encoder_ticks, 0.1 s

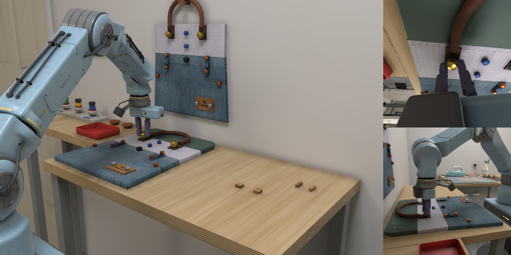R joints -16 48 11 72 -28 70 -10, 644 230 42, 0 0 -100, 30 -95 0, 18. Torso joints 461. Camera -172 -667 393, 74 62 -27, 64 -77 -1
1868,2599,2168,2871,1726,2847,1939,18,461

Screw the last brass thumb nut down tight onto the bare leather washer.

1828,2605,2090,2851,1786,2861,2202,0,461
